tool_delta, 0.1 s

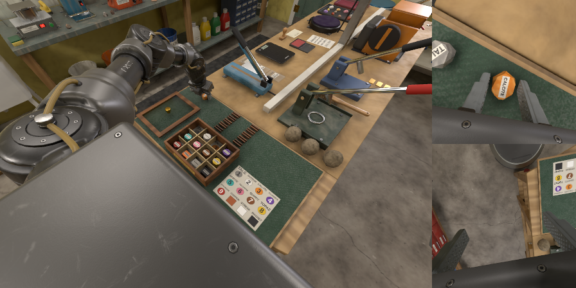R 340 271 -7, 0 100 0, -74 0 67, 110. L -55 656 760, 17 94 30, 88 0 -48, 41. Base. Head 42 55. Camera 687, 0 82 57, 100 0 0

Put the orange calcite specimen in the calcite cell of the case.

R500500500 L500500500500500500497 B500500500
